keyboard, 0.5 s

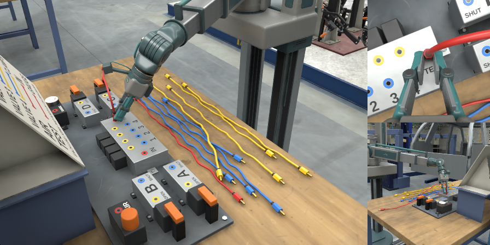R -206 559 896, -53 84 -9, -21 -3 98, 13. Camera 633, -2 55 83, 100 3 0

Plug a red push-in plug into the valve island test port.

> z15
